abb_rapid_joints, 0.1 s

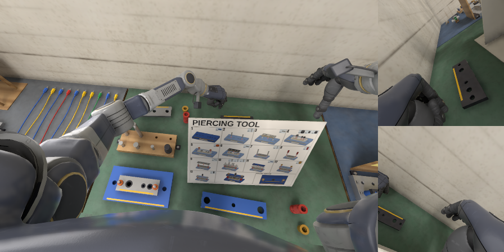R joints 70 64 -54 120 59 -101 27, 432 -301 326, 0 0 -100, 100 0 0, 96, tips 15 -12 123, 21 106 124, 4 106 125, -13 107 122, -28 104 102. L joints 9 52 -69 44 99 -45 -67, 564 -75 45, 3 -25 -97, -25 94 -25, 0, tips 21 -44 80, 18 -47 124, 6 -44 74, -10 -41 66, -22 -39 60. Torso joints 711. Base. Head 8 62. Camera 98 8 693, 46 7 -88, 14 -99 0
T_ROB_R: MoveAbsJ [70.1,63.6,-53.8,120.0,58.7,-101.1,27.1], vmax, fine, tool0;
T_ROB_R: g_MoveTo 96.0;
T_ROB_R: Set_thumb [14.9,-12.1,123.1];
T_ROB_R: Set_index [21.1,105.7,124.2];
T_ROB_R: Set_middle [3.9,106.3,125.3];
T_ROB_R: Set_ring [-12.5,106.7,121.6];
T_ROB_R: Set_little [-28.2,104.4,102.2];
T_ROB_L: MoveAbsJ [8.7,51.7,-69.5,44.5,98.7,-44.9,-67.3], vmax, fine, tool0;
T_ROB_L: g_MoveTo 0.0;
T_ROB_L: Set_thumb [20.7,-44.0,80.5];
T_ROB_L: Set_index [17.6,-47.5,124.5];
T_ROB_L: Set_middle [5.9,-43.7,74.4];
T_ROB_L: Set_ring [-10.1,-40.5,66.0];
T_ROB_L: Set_little [-22.3,-39.0,60.1];
Set_torso [711.2];
Set_base [0.0,0.0,0.0];
Set_head [8.0,61.9];

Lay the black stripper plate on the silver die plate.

T_ROB_L: MoveAbsJ [5.0,47.2,-63.2,43.0,103.6,-42.2,-74.9], vmax, fine, tool0;
T_ROB_L: Set_thumb [20.6,-44.1,80.5];
T_ROB_L: Set_index [17.6,-47.4,124.7];
T_ROB_L: Set_middle [5.9,-43.7,74.3];
T_ROB_L: Set_ring [-10.2,-40.2,66.6];
T_ROB_L: Set_little [-22.2,-39.2,60.2];
